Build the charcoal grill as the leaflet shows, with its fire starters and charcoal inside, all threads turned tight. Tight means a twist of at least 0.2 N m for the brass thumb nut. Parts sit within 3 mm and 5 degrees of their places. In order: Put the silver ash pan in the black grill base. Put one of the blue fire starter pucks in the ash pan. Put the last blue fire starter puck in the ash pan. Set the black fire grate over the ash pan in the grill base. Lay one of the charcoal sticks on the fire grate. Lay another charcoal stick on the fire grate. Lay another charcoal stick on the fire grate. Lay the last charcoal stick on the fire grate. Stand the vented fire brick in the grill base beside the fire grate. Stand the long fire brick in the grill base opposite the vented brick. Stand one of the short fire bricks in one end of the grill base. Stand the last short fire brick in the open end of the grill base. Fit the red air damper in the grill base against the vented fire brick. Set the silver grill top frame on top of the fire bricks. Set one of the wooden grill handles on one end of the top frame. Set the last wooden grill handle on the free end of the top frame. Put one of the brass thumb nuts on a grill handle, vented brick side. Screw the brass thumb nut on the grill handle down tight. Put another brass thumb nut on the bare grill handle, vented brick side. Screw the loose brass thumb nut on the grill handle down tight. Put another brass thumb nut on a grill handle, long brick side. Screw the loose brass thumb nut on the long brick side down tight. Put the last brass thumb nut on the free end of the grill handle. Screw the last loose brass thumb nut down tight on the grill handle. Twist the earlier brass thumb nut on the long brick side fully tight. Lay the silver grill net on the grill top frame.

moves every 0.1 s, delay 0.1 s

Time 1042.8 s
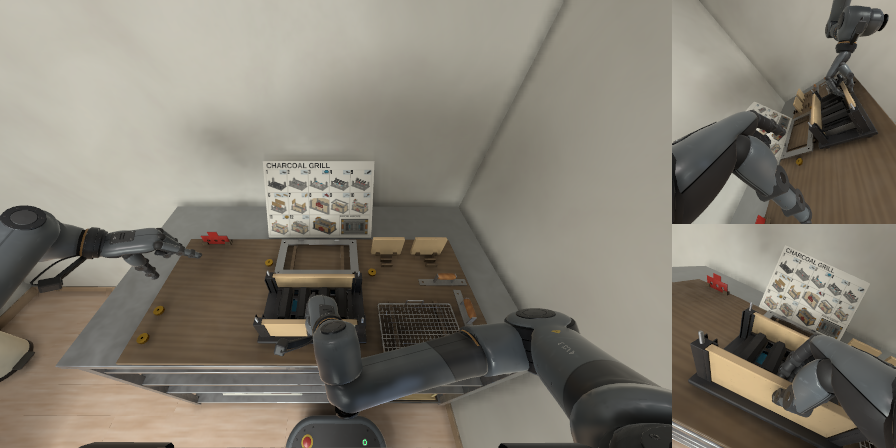C545 R482646306473596503500497600012t516531624i525559625m506560625r486543556e586601282 L397616328528595514415531458071t517513622i529395624m506456575r487460566e377583229 E500545

Ri500502499m500502499
Rt500495500i501506500m500505500r500499502
Ri501508500m500506500r500499505
Ri500505500r500499505
Rt500499500i500502500m500502500r500499505
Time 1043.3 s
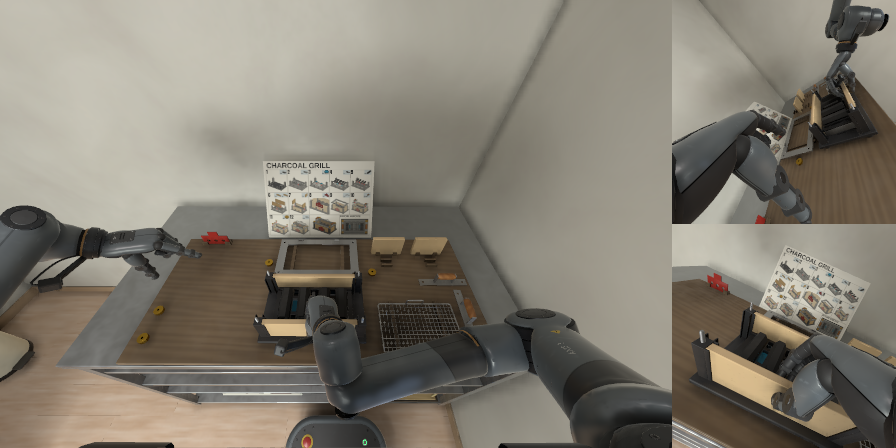C545 R482646306473596503500497600023t516527623i525567624m506566624r487542560e586601282 L397616328528595514415531458071t517513622i529395624m506456575r487460566e378583229 E500545

R500498500r500499505
R500487500r500499505
R500474501498499500500
R501465502493497500500e502488511
R501462503488496500500e503484514
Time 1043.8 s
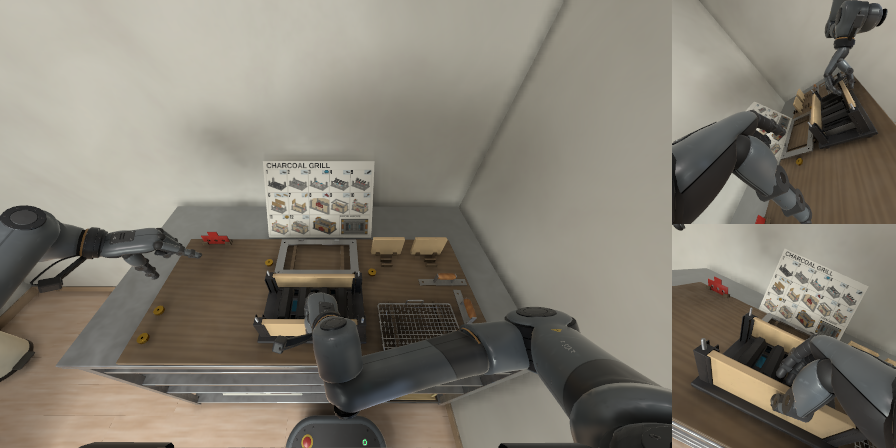C545 R482638306473596500499500600024t516527623i525567625m506566624r487540566e586599285 L397616328528595514415531458071t517513622i529395624m506456575r487460566e378583229 E500545

R502465506484494500500e503483514
R504472511483493500500t500499500i500501500m500502500
R512481524486494499500
R521490538491496497500
R529499544496498496500
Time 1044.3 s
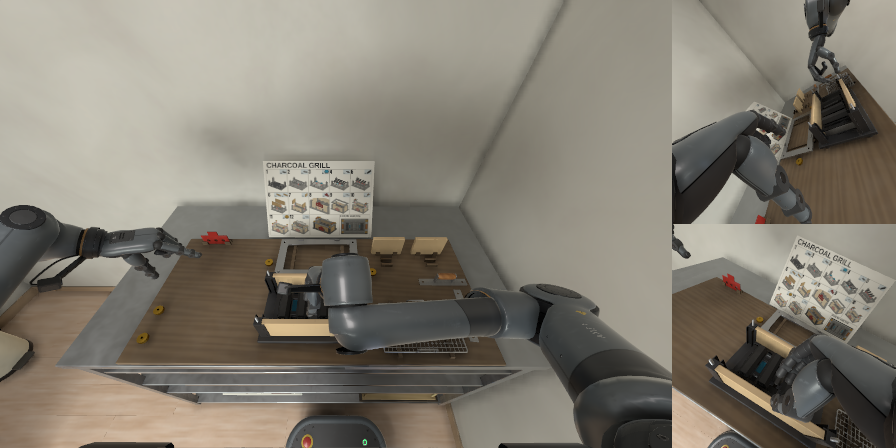C545 R487623315477593472489526596026t516526623i525568625m506568624r487540566e590589290 L397616328528595514415531458071t517513622i529395624m506456575r487460566e378583229 E500545

R533505544500500496500
R535507542504501496500
R537508540506501496500e518486493
R538508540506501495500
R538507540506501495500
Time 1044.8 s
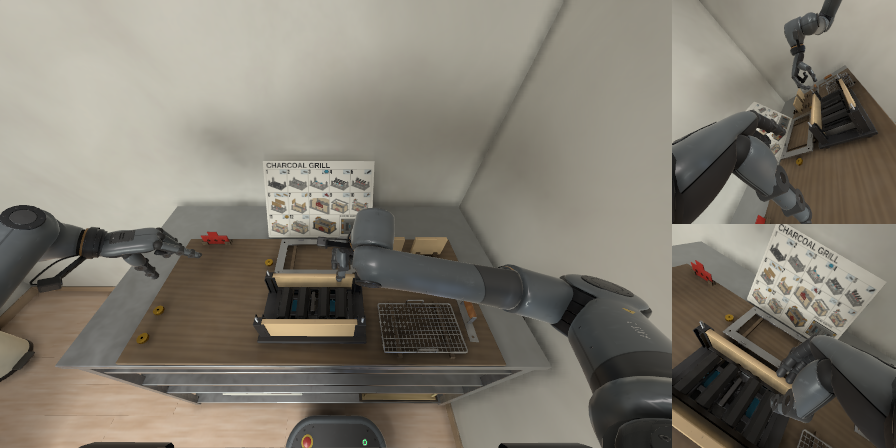C545 R504626336483596476491523597026t516526623i525568625m506568624r487541566e599582287 L397616328528595514415531458071t517513622i529395624m506456575r487460566e378583229 E500545

R537507540506501496500
R537508540506502496500
R537508539506502495500
R537507539506501495500
R537507540506501496500e504492500
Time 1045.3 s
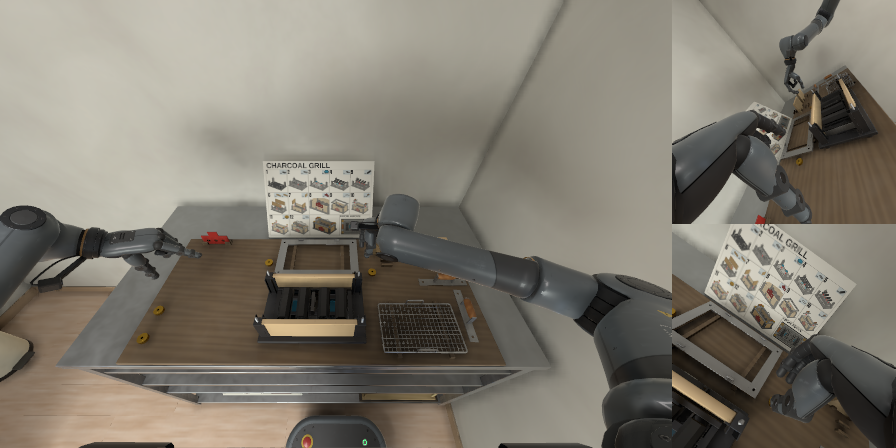C545 R523630358491599486495513599026t516526623i525568625m506568624r487541566e603579285 L397616328528595514415531458071t517513622i529395624m506456575r487460566e378583229 E500545

R538508540506501496500
R537509539506501496500
R534512536506501495500
R523519525506501496500
R512524513505501497500
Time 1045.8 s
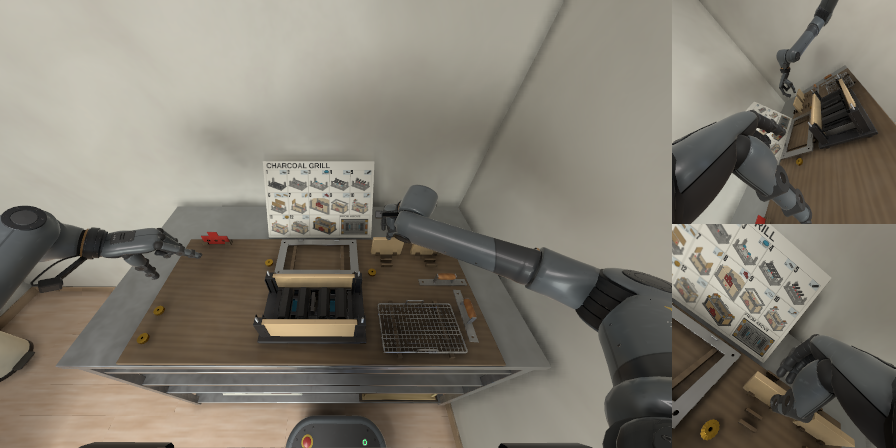C545 R543636381498600498497502600026t516526623i525568625m506568624r487541566e602578286 L397616328528595514415531458071t517513622i529395624m506456575r487460566e377583229 E500545

R504518503
R500506500
hold
hold
hold
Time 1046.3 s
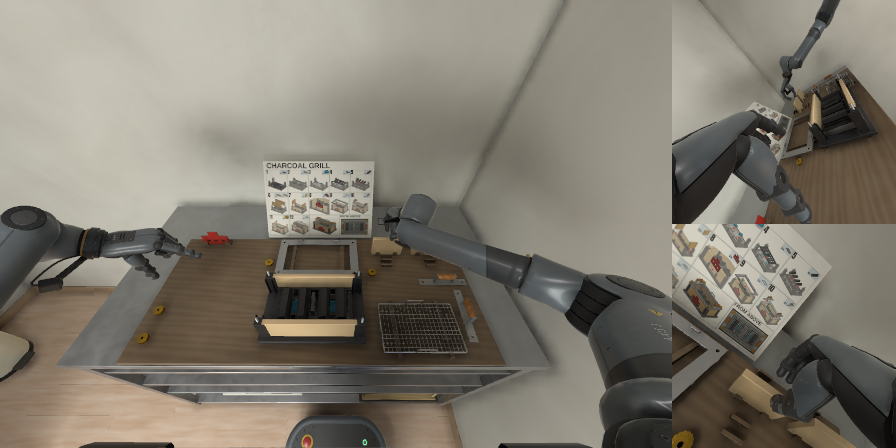C545 R544641382500600500498500600026t516526623i525568625m506568624r487541566e602581286 L397616328528595514415531458071t517513622i529395624m506456575r487460566e378583229 E500545

hold
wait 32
R500508500501500500500
R500515500
R500520500501501500500
R500518500
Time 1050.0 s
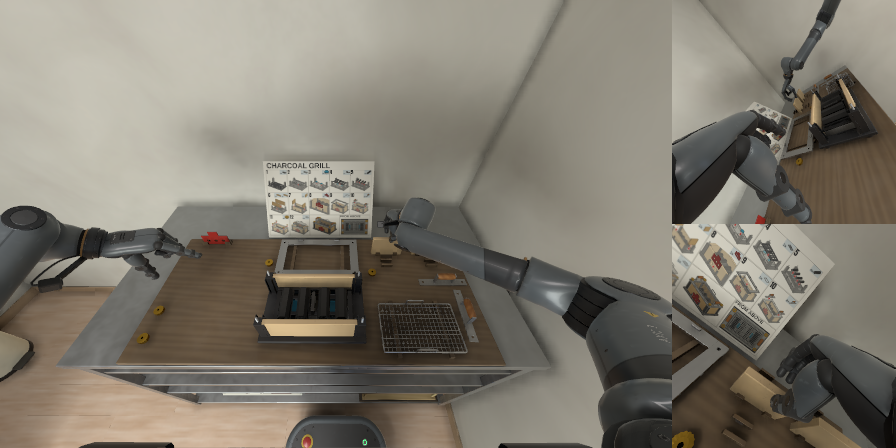C545 R544645382500600501498499600026t516526623i525568625m506568624r487541566e600583286 L397616328528595514415531458071t517513622i529395624m506456575r487460566e378583229 E500545

R500515499
R500509499
R500504500
hold
hold
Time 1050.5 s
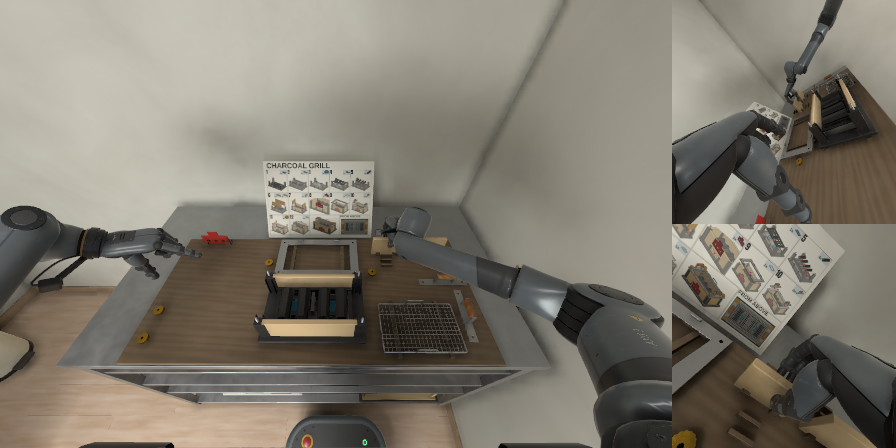C545 R544651382500600502498498600026t516526623i525568625m506568624r487541566e599586285 L397616328528595514415531458071t517513622i529395624m506456575r487460566e378583229 E500545

Rt501502500i500498500m500497500
Rt501504500i500495500m500495500
hold
Rt500503500i500495500m500495500
Rt500503500i500495500m500495500
Ri500495500m500495500
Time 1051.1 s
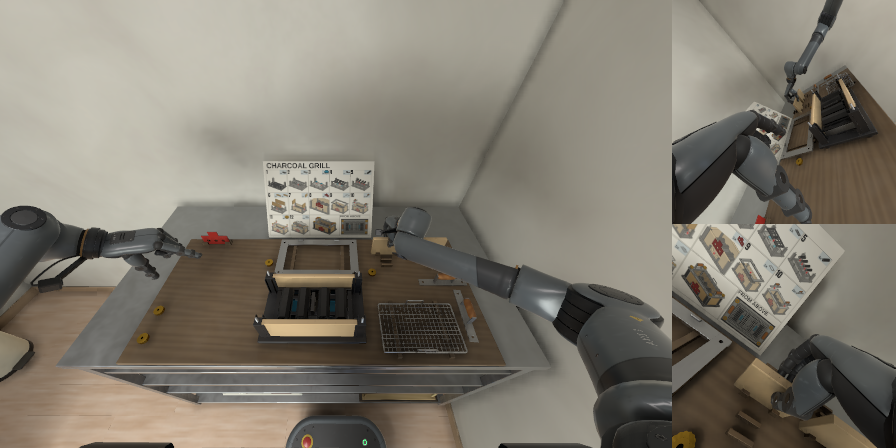C545 R544651382500600502498498600015t517530623i525561625m506562625r487541566e599586285 L397616328528595514415531458071t517513622i529395624m506456575r487460566e378583229 E500545

Rt500503500i500495500m500495500
Rt500499500i499495500m500495500
Rt500506499i500497499m500497499
Rt502520493i499492496m500492495r500500498
Rt504533486i499487493m500488492r500500497
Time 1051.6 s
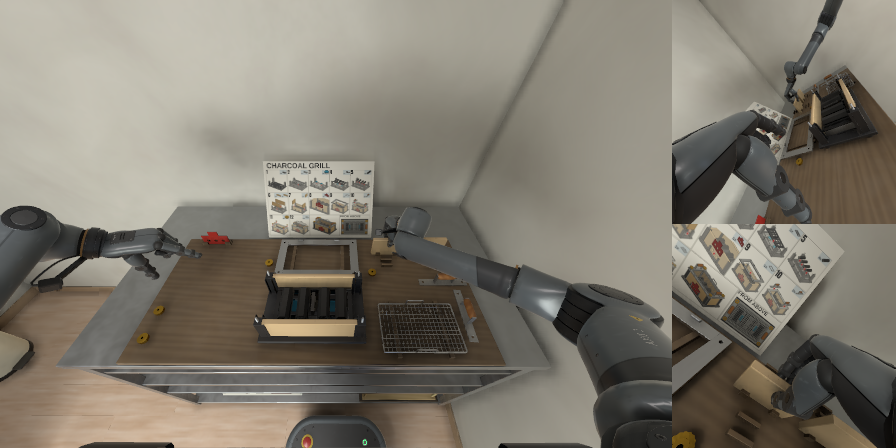C545 R544651382500600502498498600011t517530624i524557625m506557625r487541566e599586285 L397616328528595514415531458071t517513622i529395624m506456575r487460566e378583229 E500545

Rt505534485i499484493m500485492
Ri499483493m500484492r500500497
Rr500500497
Ri499482492
Rr500500497
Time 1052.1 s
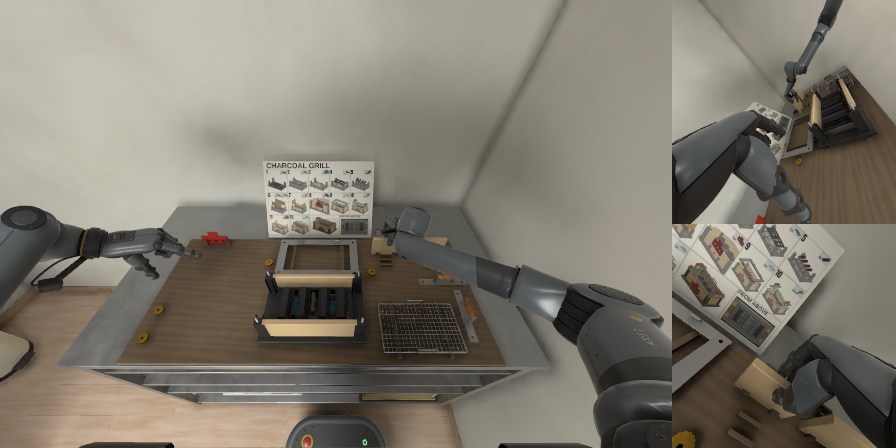C545 R544651382500600502498498600008t517534623i524558624m506558624r487541562e599586285 L397616328528595514415531458071t517513622i529395624m506456575r487460566e378583229 E500545

hold
hold
Rr500501498
R500495500500499499500
R500486500500497499500e506489502
R499476498500494500500r500501498
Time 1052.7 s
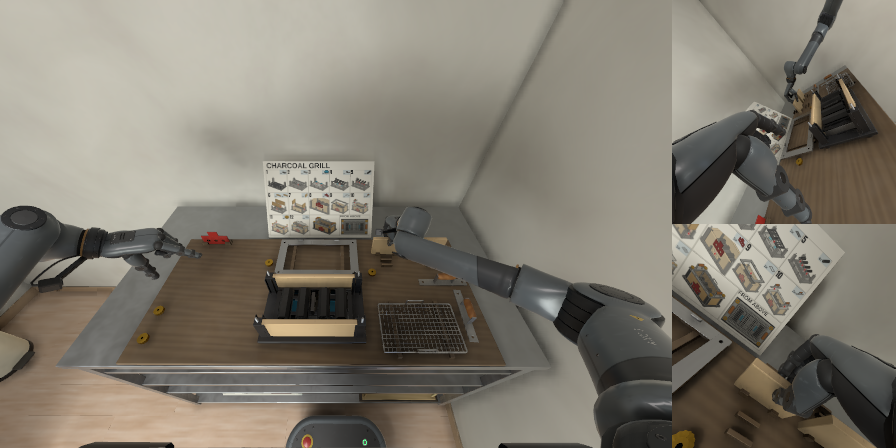C545 R544648382501600502496498600008t517534623i524558624m506558624r487542558e600584285 L397616328528595514415531458071t517513622i529395624m506456575r487460566e378583229 E500545

R497469494500488500500
R495467490500483500500
R492470484499481500500
R489475479499481500500
R486479474500481500500
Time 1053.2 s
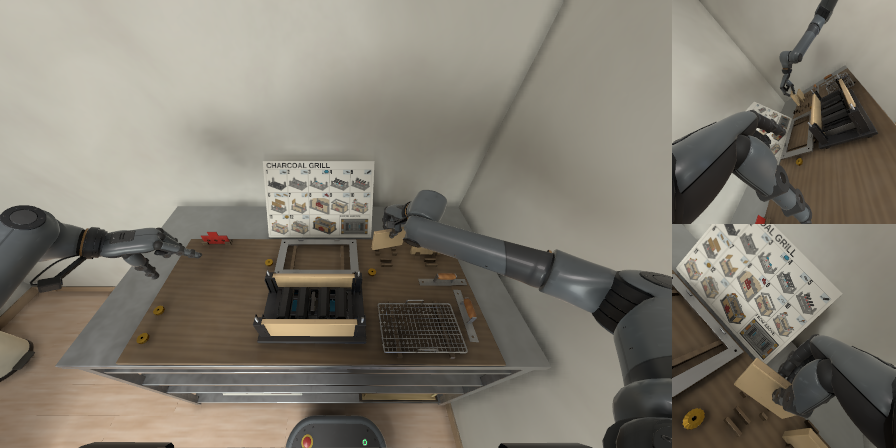C545 R541633375500600502468498595008t517534623i524558624m506558624r486542556e608573283 L397616328528595514415531458071t517513622i529395624m506456575r487460566e377583229 E500545

R484481470500481500500
R483482468499481500500
R483482468499481500500
R483483468499481500500e509481493
R483483469499481500500e508480494
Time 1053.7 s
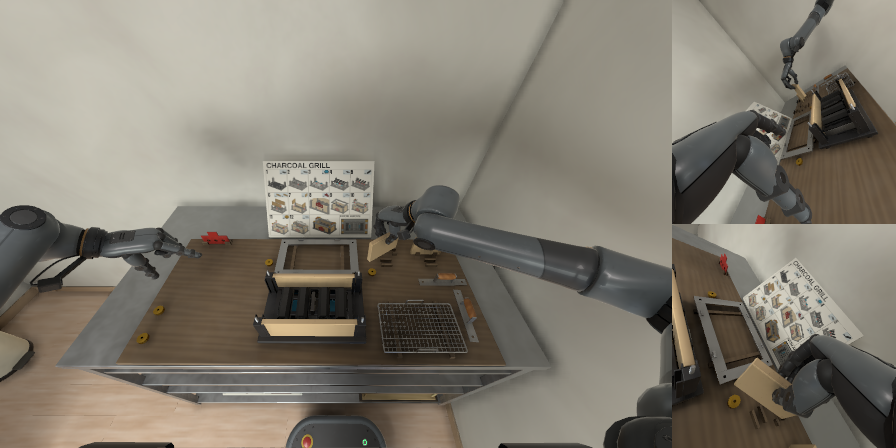C545 R532623358500600502437498578008t517534623i524558624m506558624r486542556e614564279 L397616328528595514415531458071t517513622i529395624m506456575r487460566e377583229 E500545

R483483469499482500500
R483482468499482501500
R483482468499481500500
R483482468500481500500
R483482469500481500500
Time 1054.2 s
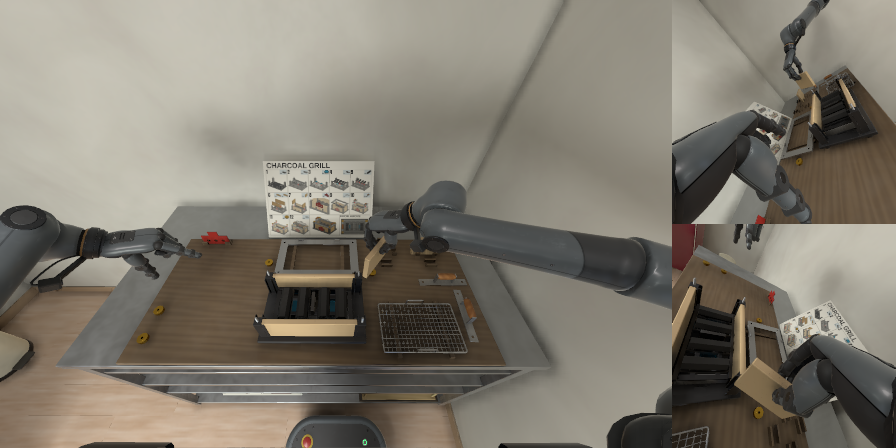C545 R523614341500600502414499552008t517534623i524558624m506558624r486542556e617556276 L397616328528595514415531458071t517513622i529395624m506456575r487460566e377583229 E500545

R483483469499481500500
R484486471499481500500
R485491473499481500500
R488499478499481500500
R491509484499482500500
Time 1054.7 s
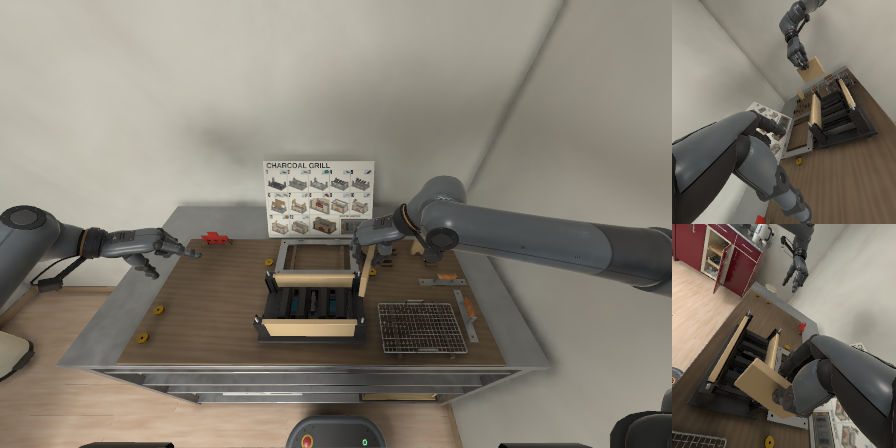C545 R516609326499600502402499519008t517534623i524558624m506558624r486542556e616553277 L397616328528595514415531458071t517513622i529395624m506456575r487460566e378583229 E500545

R495520490500482500500
R497525495500485500500
R499523498
R500516499e498505502
R500508499500500500500e499501501
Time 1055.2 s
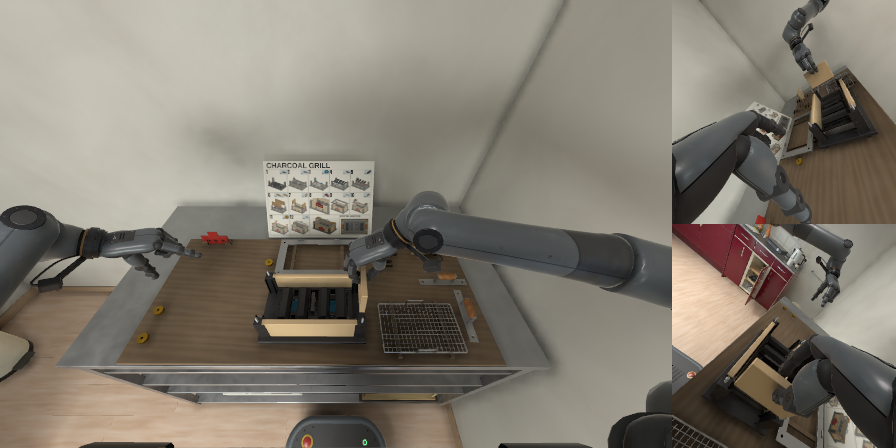C545 R514620323499600501400499499008t517534623i524558624m506558624r486542556e614559280 L397616328528595514415531458071t517513622i529395624m506456575r487460566e377583229 E500545

Re499500501
hold
L500500500
hold
hold
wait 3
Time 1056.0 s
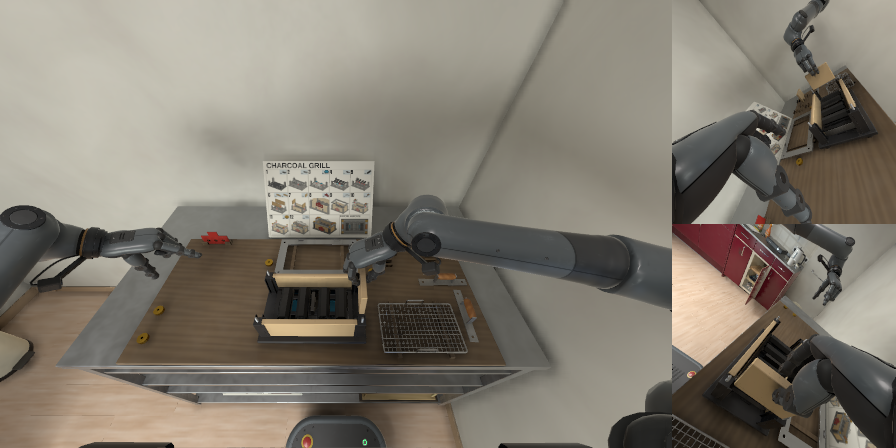C545 R514620323499600501400499499008t517534623i524558624m506558624r486542556e614559280 L397616328528595514415531458071t517513622i529395624m506456575r487460566e378583229 E500545

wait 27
R501501500499499502500
R501504500499497504500
R501505500499498504500
R500505500499499502500
R501505500
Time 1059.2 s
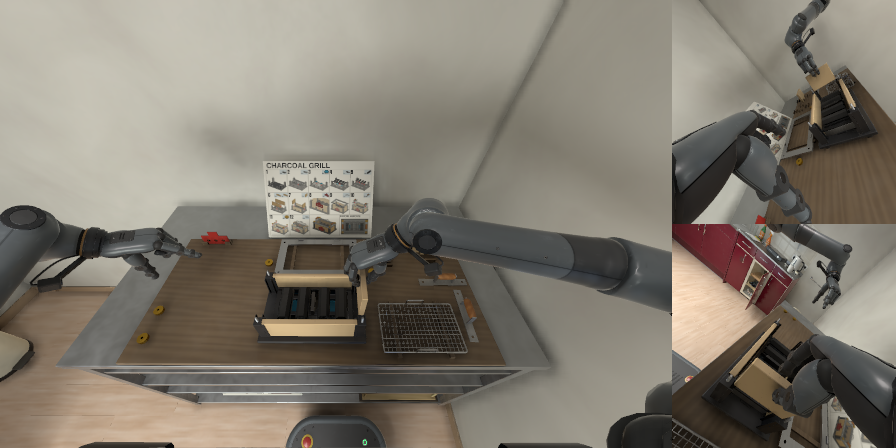C545 R514622323495600500400495496008t517534623i524558624m506558624r486542556e614560279 L397616328528595514415531458071t517513622i529395624m506456575r487460566e377583229 E500545

R500505499
R500505499
R500505499
R500500500
hold
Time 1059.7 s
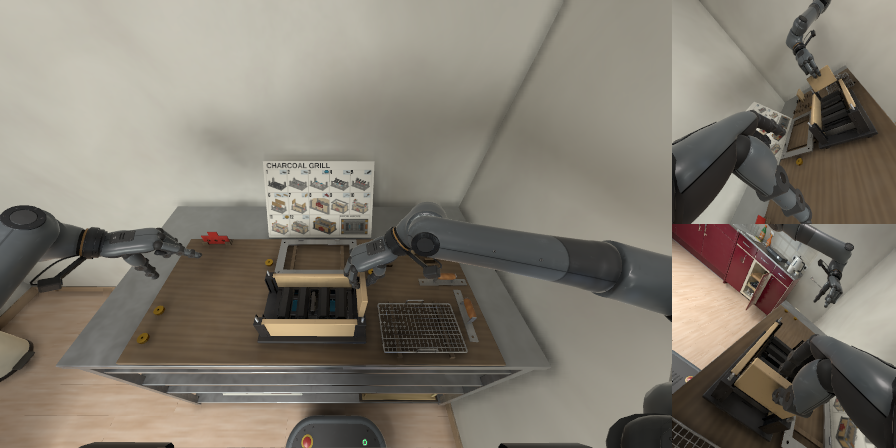C545 R514624323495600499400495496008t517534623i524558624m506558624r486542556e614561280 L397616328528595514415531458071t517513622i529395624m506456575r487460566e377583229 E500545

hold
hold
hold
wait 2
R501498500
R500496500
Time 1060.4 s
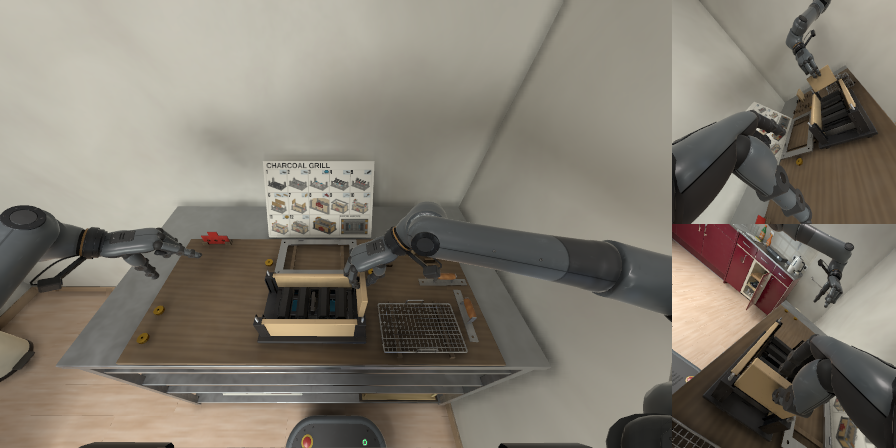C545 R514624323495600499400495496008t517534623i524558624m506558624r486542556e614561279 L397616328528595514415531458071t517513622i529395624m506456575r487460566e377583229 E500545

R500496500
hold
hold
hold
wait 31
R499500500501500498500
